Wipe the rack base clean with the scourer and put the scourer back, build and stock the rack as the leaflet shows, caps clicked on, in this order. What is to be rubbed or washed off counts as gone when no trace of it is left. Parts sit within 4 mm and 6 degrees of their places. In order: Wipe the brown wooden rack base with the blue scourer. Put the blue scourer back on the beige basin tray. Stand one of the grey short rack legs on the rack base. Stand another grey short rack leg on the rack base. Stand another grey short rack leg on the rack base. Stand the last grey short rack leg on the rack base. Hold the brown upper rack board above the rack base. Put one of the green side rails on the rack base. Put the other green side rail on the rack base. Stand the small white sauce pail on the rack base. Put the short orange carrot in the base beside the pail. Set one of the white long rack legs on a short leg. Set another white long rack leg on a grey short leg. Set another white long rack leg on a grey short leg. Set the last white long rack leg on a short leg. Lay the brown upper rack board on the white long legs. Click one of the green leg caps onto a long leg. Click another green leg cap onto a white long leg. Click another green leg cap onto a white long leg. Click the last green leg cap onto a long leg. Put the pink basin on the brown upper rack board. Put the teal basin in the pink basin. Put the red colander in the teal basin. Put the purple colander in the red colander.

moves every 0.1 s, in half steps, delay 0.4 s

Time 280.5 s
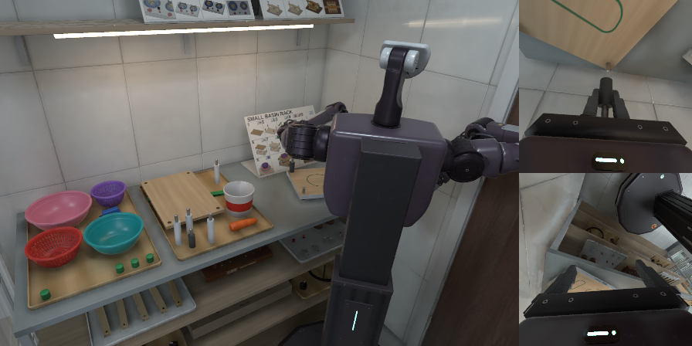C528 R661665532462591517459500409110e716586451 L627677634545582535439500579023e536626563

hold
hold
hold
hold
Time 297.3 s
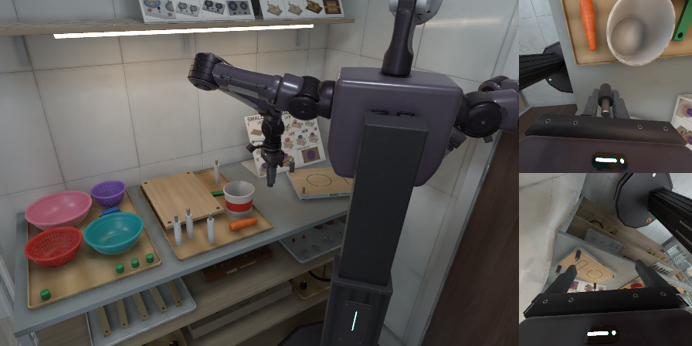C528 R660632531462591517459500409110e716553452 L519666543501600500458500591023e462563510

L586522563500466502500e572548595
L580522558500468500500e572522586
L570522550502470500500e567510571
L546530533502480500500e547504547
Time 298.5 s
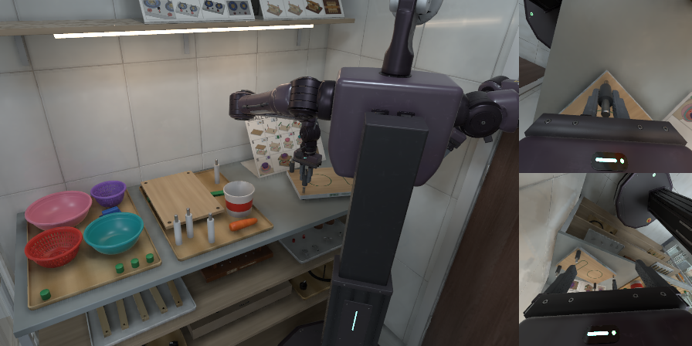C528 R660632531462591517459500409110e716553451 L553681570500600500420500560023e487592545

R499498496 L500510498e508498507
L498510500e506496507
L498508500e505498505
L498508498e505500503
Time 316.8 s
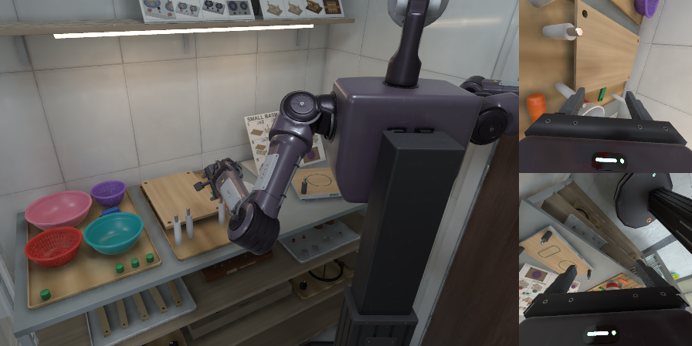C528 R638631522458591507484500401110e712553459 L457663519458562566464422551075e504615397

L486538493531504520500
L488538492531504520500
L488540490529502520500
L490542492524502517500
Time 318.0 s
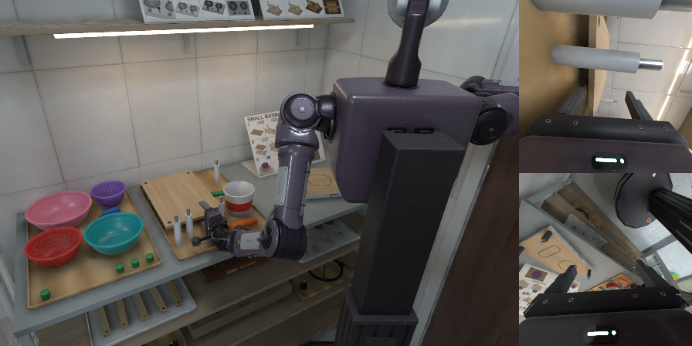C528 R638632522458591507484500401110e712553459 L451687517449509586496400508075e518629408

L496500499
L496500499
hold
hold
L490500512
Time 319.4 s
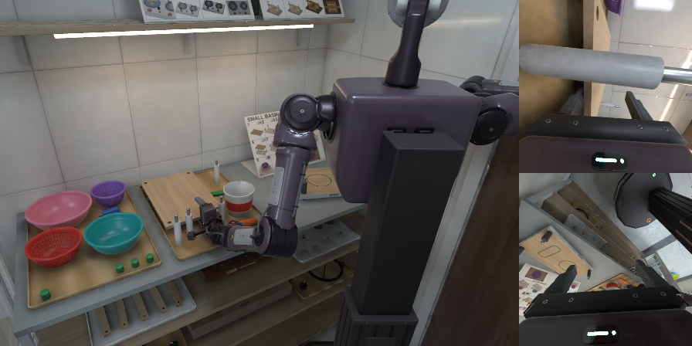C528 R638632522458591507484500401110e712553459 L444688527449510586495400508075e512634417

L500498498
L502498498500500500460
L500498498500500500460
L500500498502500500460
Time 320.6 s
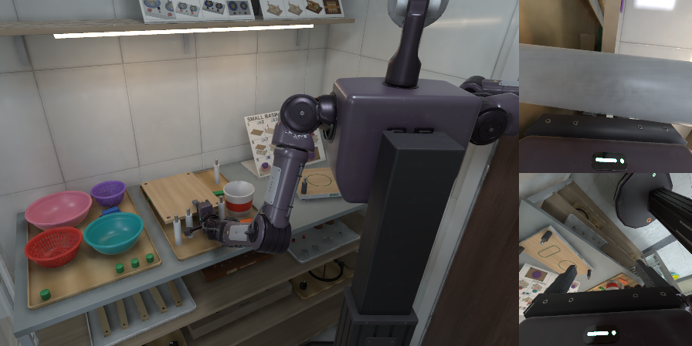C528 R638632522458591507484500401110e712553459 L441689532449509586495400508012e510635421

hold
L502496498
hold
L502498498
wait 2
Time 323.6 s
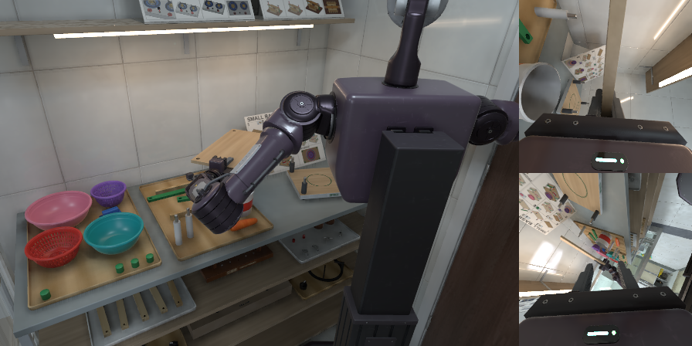C528 R626632538410543507522558422045e713581461 L480644539542502591500400502012e477606409

R486508509528490516500 L551492501503536497500
R488510509528492514500 L549492499505536497500
R488510509530492514500 L549492499505534497500
R486510509532492514500 L549492499503534497500
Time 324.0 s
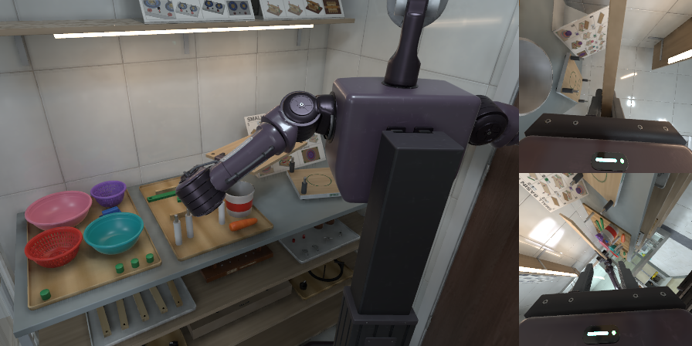C528 R623634542404529505520577439045e710591465 L491643541566502575501400502012e467602420

R483512508534492513500 L549492499503536497500
R483512508534492513500 L547492498503536495500
R487510505527494510500 L541492499503530495500
R490508502523496509500 L534492499503526497500
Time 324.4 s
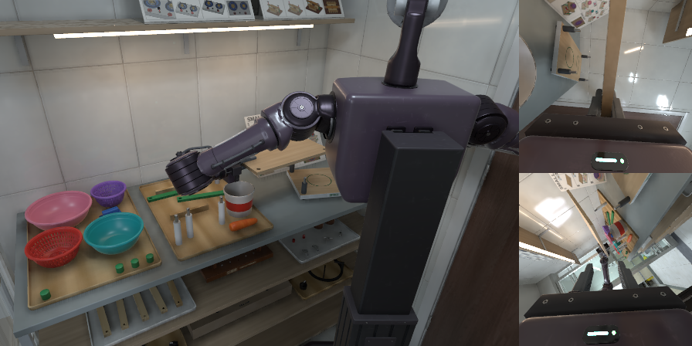C528 R619637545402517504514590459045e707597468 L502643541585502553501400501012e459597435

R488506501520496508500 L532492497503524497500
R482506500520496508500 L530492497503522495500
R475508499520496508500 L531492501503520493500
R472508502520496506500 L529492502503520493500
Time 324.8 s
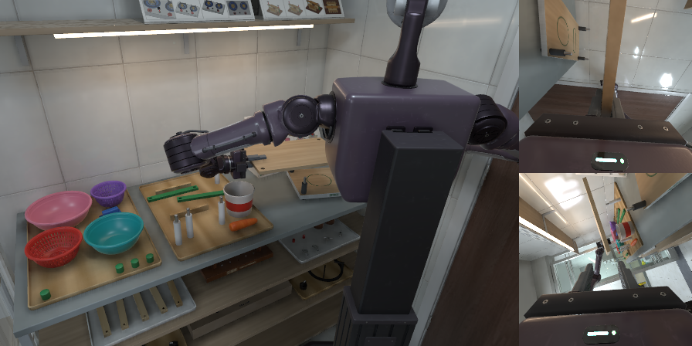C528 R616639547400507502507598480045e704602472 L511642541596502529502400501012e455592451

R461504500515498505500 L529490502503520493500
R455502500509498504500 L525490503503518495500
R469500497 L516492500503510495500
hold
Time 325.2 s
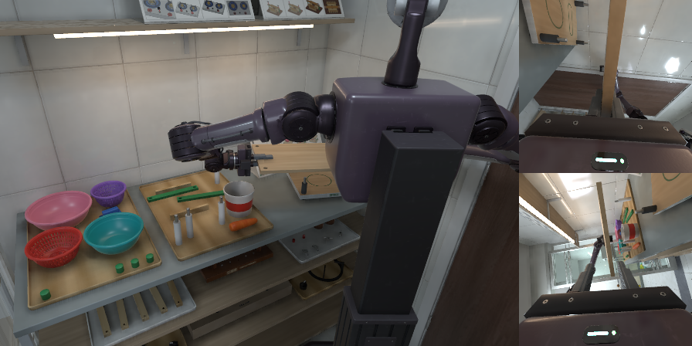C528 R611641547400502499502600496045e701605476 L517642541599502511502400501012e455591463

L501494496500500492500
hold
R502500498 L502494500503500493500
hold
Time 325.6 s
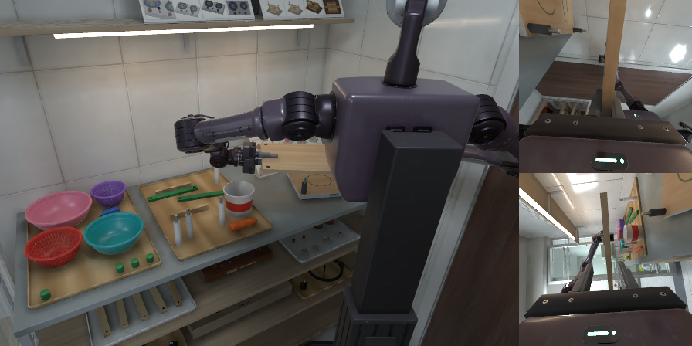C528 R604642548400500498500600500045e698608478 L520642542600502502502400500012e456590470

hold
L502492498500500492500
R492500500 L503492495
R474502504500500502500 L503494495
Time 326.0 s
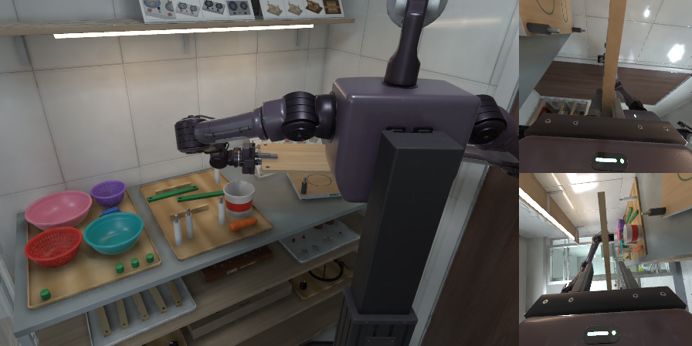C528 R604642548400500498500600500045e698608478 L520642542600501502501400500012e457591470

R460502505
R451500503
R449498499
R446496498
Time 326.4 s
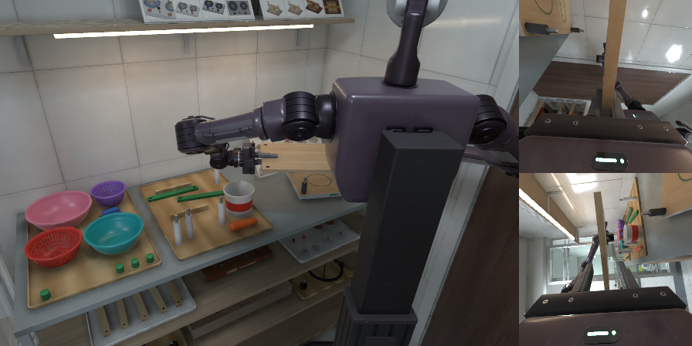C528 R601642548400499498499600500045e697609479 L521642542600500502500400500012e457591470

R450496497
R456498495
R469500497
R487498497
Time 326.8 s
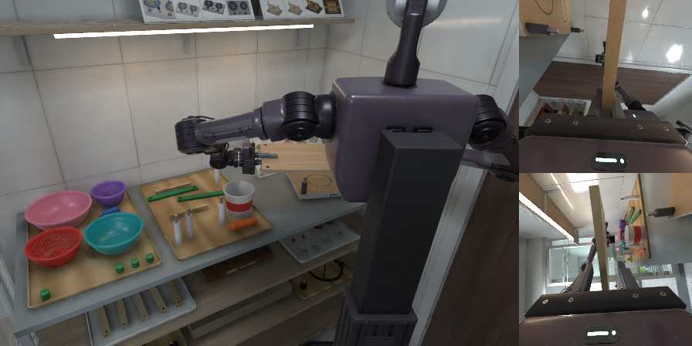C528 R590642549400499498499600500045e692614482 L520642542600500502500400500012e457591470

hold
R503498497
R503498497500498500460
R502498498500498500460
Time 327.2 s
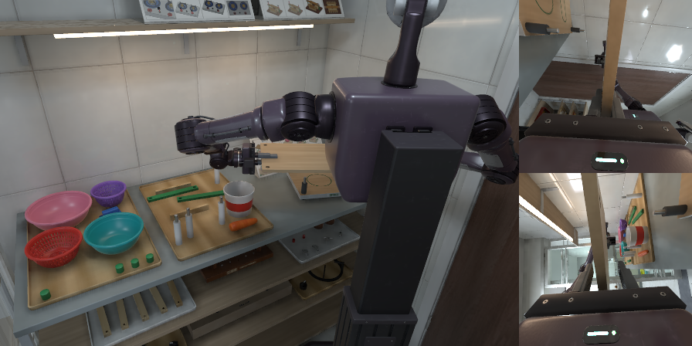C528 R582642549400499498499600500045e689616484 L520642542600500502500400500012e457591470

R502498498500500500460
hold
R503498495502500500470
L503494497503500493500
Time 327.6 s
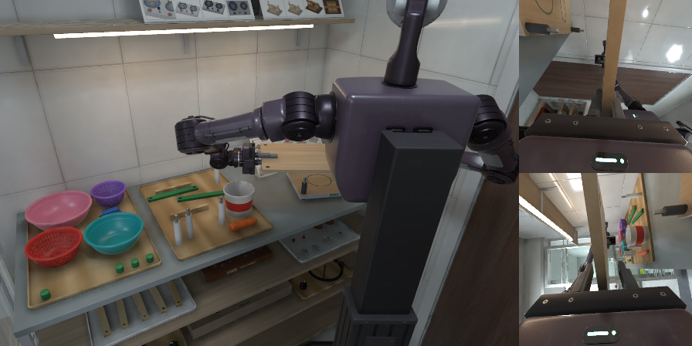C528 R583642549400499497499600500045e689616484 L520642542600500502500400500012e457591470

R502500498
R502500498
hold
R501500496500500500500
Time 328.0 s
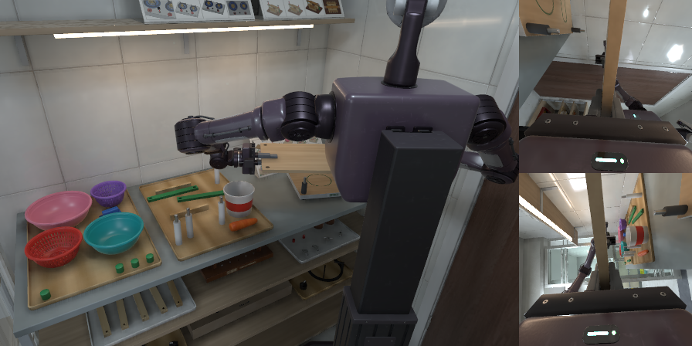C528 R583642549400500498500600500012e689616484 L520642542600500502500400500012e457591470

hold
hold
R502498498
hold
hold
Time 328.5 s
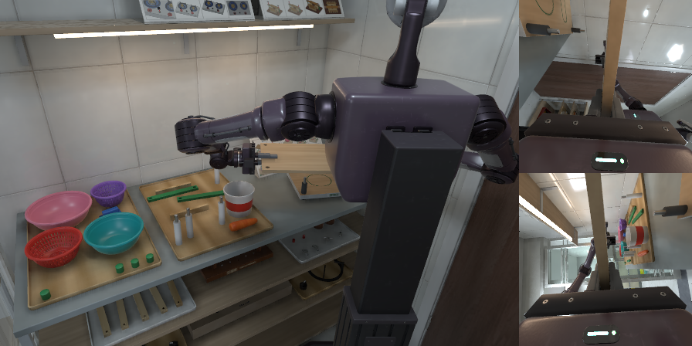C528 R583642549400499498499600500012e689616484 L520642542600500502500400500012e457591470

hold
L503494497500500498532
hold
hold
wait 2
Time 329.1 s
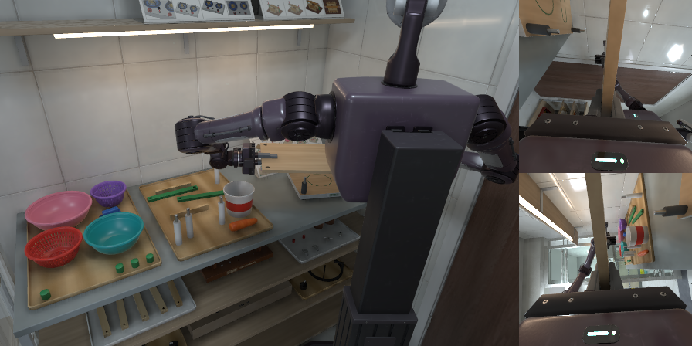C528 R583642549400499498499600500012e689616484 L520642542600501502501400500012e457590470

hold
hold
hold
R514492497 L491500496
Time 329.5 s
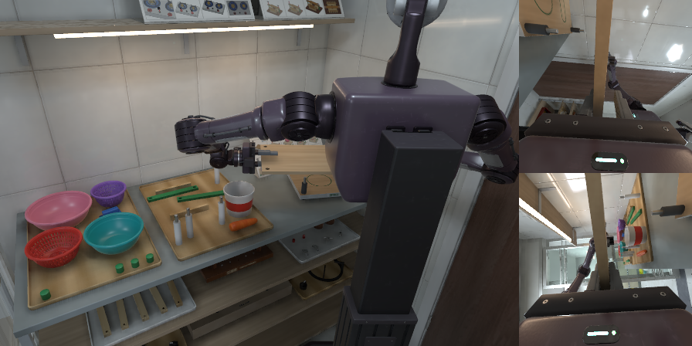C528 R583643549400502498502600500012e689616484 L520641542600500502500400500044e457591470

R532494497 L472500496
R545496498 L458496497
R547496498 L458496497
R536494498 L469498497
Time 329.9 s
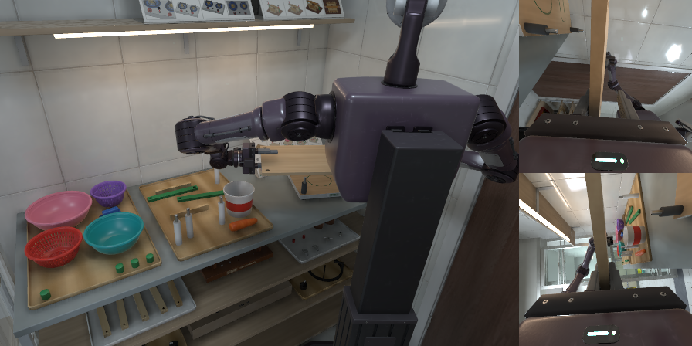C528 R583643549400502497502600500012e690615484 L519642542600499502499400500044e457591471

L487498497
R503494497
hold
hold
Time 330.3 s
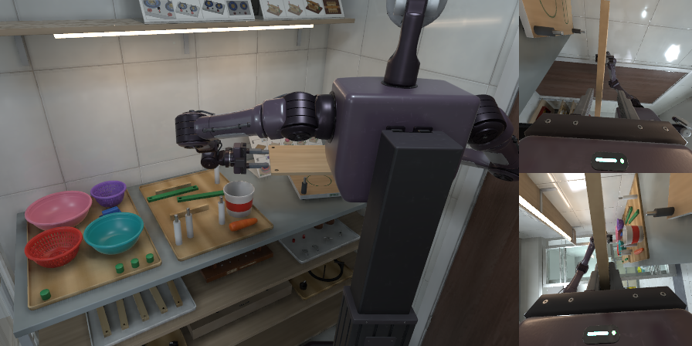C528 R592643549400502497502600500012e694612482 L511641542600499502499400500044e456587473

hold
hold
R502494498 L507498494
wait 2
L503498497
hold
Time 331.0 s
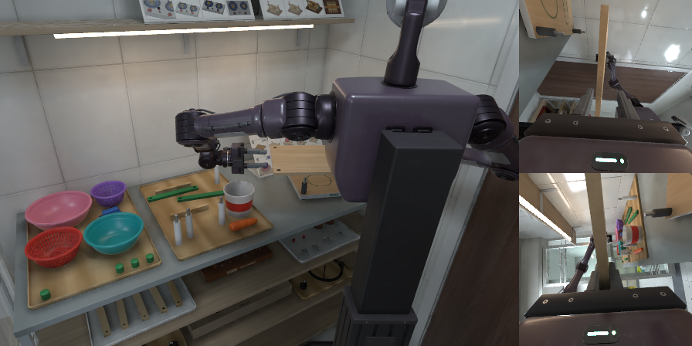C528 R593643549400502497502600500012e694612482 L510641542600499502499400500044e456587473

R505496495
R520506479499506506500
R541518462499512506500
R559528444501516506500
R570532435501516506500
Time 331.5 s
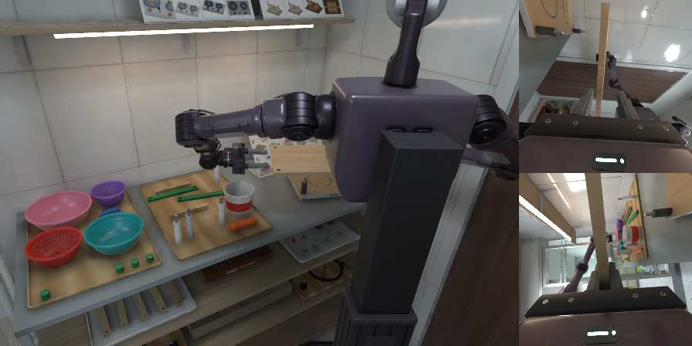C528 R593643549400502497502600500012e694612482 L511642541600499502499400500044e456587473

R573538431499516506500
R571538433499518506500
R571538433501518506500
R571538433501518504500
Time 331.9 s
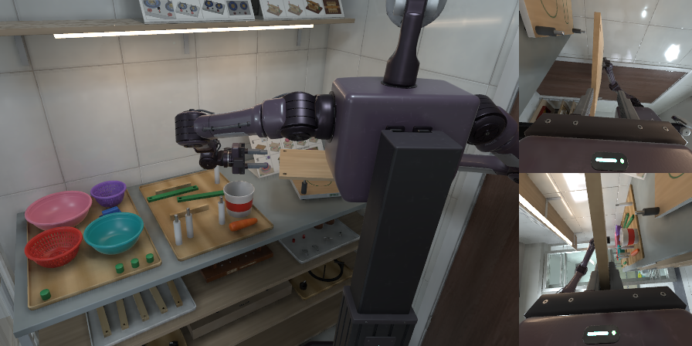C528 R605649539401501510501600500012e702608466 L511641541600499502499400500044e456587473

R571540433501518504500
R571538431501518506500
R571538431501518506500
R571540433501518504500e491500451
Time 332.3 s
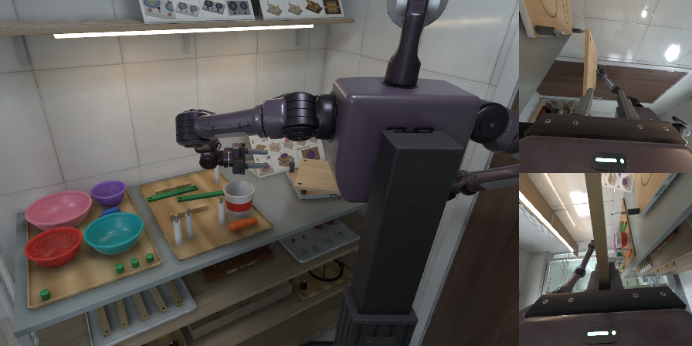C528 R621659525403501526501600500012e708599451 L511642541600499502499400500044e456587473

R571540433501518506500
R571538433501518506500
R571538433501520504500
R571540433501520504500
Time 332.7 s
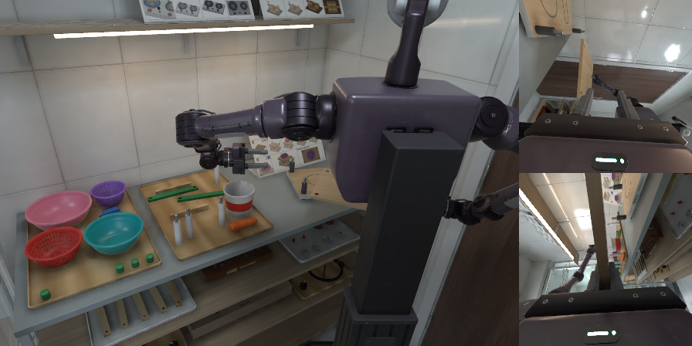C528 R637668510408500540500600499012e708594441 L511642541600499502499400500044e456587473

R571540433501518506500
R574540435501520506500
R572540435503520503500
R569540434503520503500
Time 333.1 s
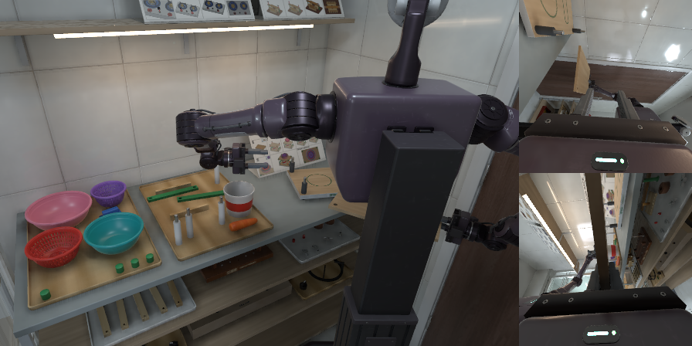C528 R653677496415500553499600499012e705596429 L511641541600499502499400500044e456587473

R557534444501516504500
R542526458501512506500
R522514479503508505500
R505504495
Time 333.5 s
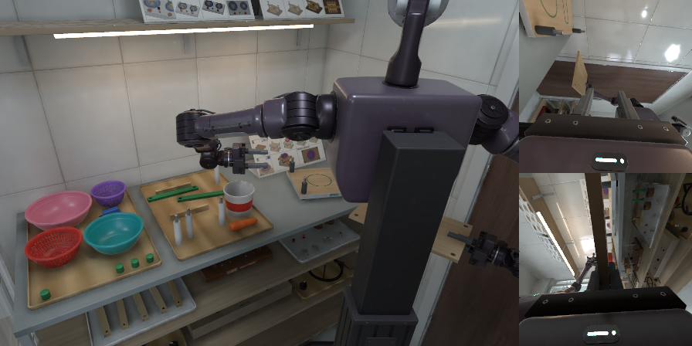C528 R670686482424499565499600500012e697602420 L511641541600499502499400500044e456587473

hold
hold
hold
hold
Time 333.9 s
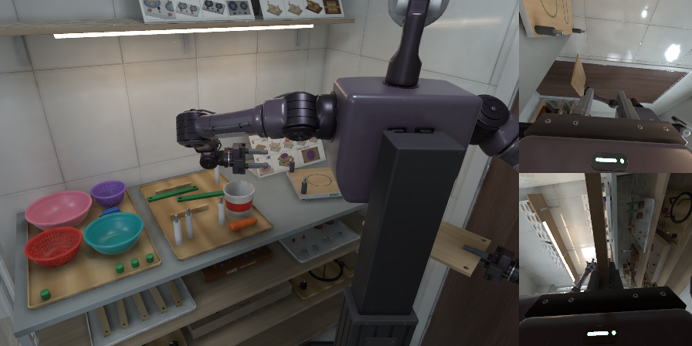C528 R676691476428500570499600499012e693606417 L511641541600499502499400500044e456587473

hold
R496496501
hold
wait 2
B502500496
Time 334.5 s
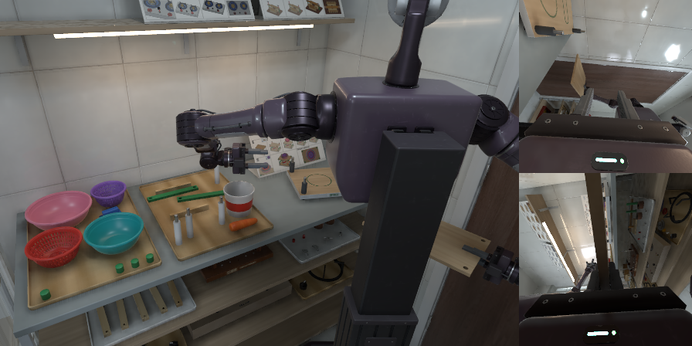C528 R676691476428500570498600499012e693607417 L511641541600499502499400500044e456587473

B511500484
B523500466
B533500451
B538500442
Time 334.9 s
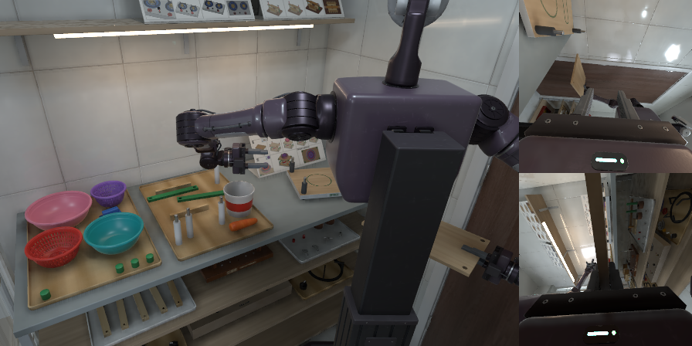C528 R676691476428500570498600499012e693607417 L511641541600499502499400500044e457587474

R502496508503500503500 B540500440
B536499446
B527499458
B515500476
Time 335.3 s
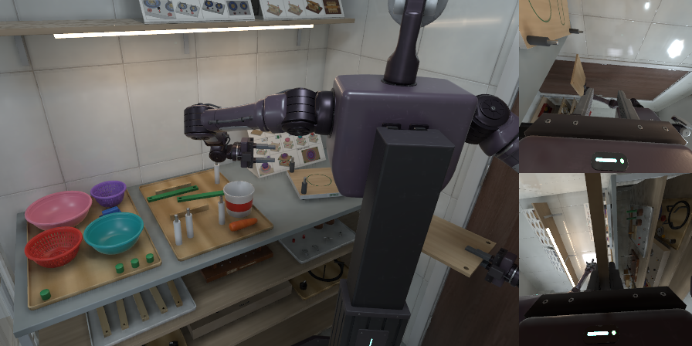C528 R680691476437500578498600499012e689607416 L524641559600499490499400500044e463587504

hold
hold
hold
L500500502500500500500
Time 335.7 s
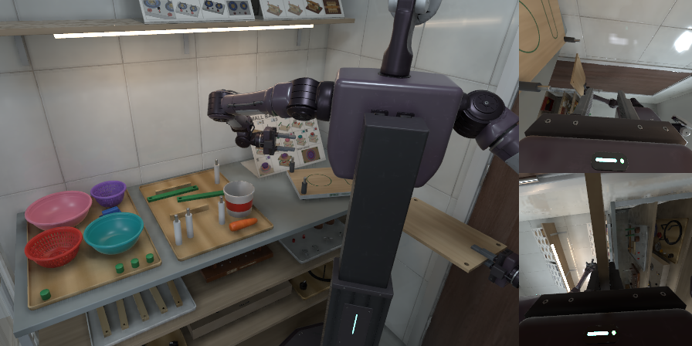C528 R686691477449500586498600498012e686606414 L544642582597499475499400501044e473587531

hold
hold
hold
L497498495
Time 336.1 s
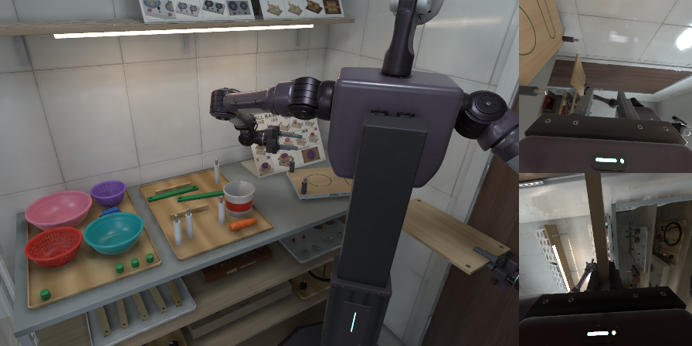C528 R685691474449500586498600499012e686606414 L543641580597499475499400500044e473587530

hold
hold
R500500500500500500500 L483508496506504507500
L465516491513510513500
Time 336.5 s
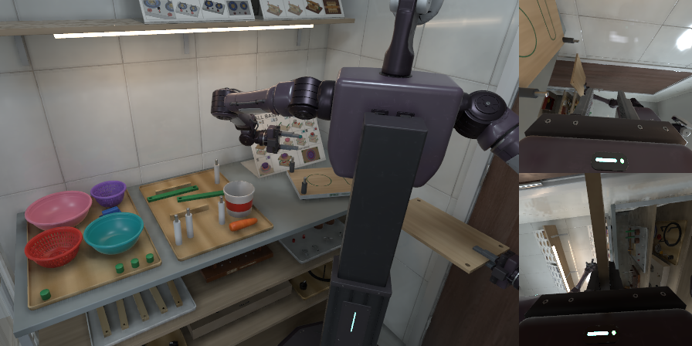C528 R686691476449500586498600499012e686606414 L544641582597500475500400500044e473587531

L455518490516512517500
L452518488518512517500e512456528
L448522485519512520500e517458531
L442524486519514522500
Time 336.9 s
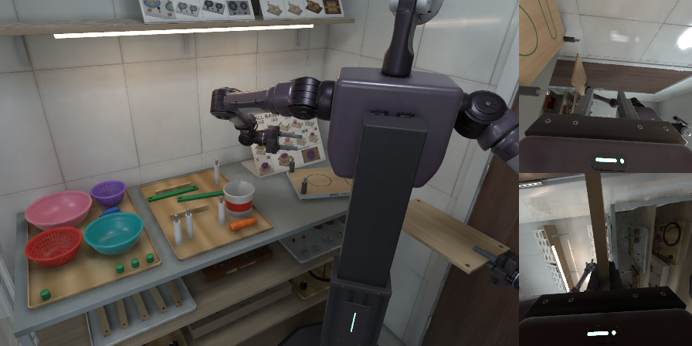C528 R686691476449503586500600496012e687605414 L541643581596504473503400497044e473582533

L438526487522516524500
L436528488522516524500
L433528486522516524500e527480531
L433526486522516524500e532498536
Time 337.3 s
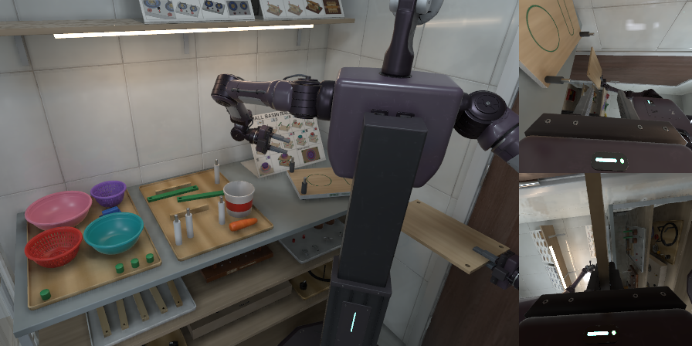C528 R686691476449503586500600497012e687605414 L530647579592522466516403483044e476573538

L438526487522518524500e524502525
L438526487522518524500e506500507
L435526486522516524500
L435526486522516524500
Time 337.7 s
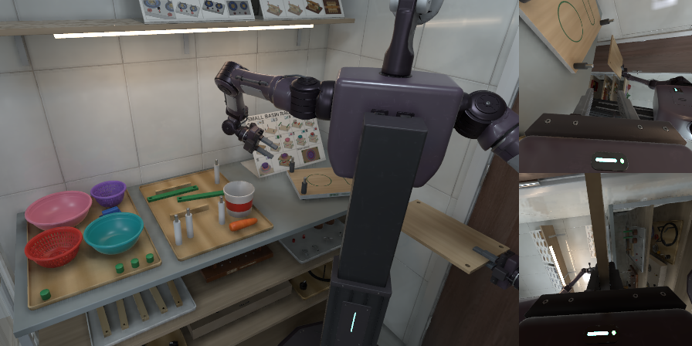C528 R686691475449503586499600497012e687605414 L516653576582543462530412464044e480568544

L436526488522516524500
L435524492522516524500
L435524492522516524500e474506467
L435526492522516524500e471510463
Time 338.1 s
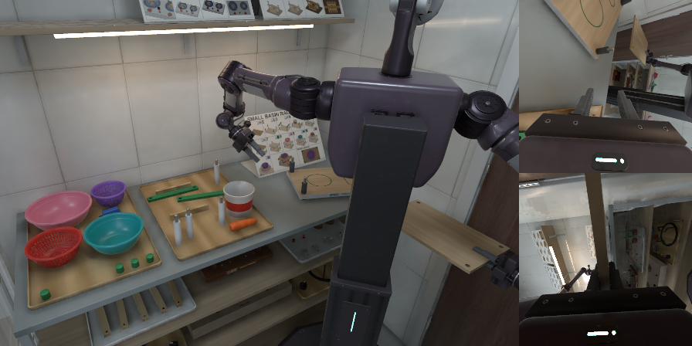C528 R686691476449503586500600496012e687605414 L502659574567564462540426446044e478566541

L434528490522516524500e472514457
L435528492522516524500e472514457
L432530490522514524500e472514455
R500494498 L435534494524514523500e475514452
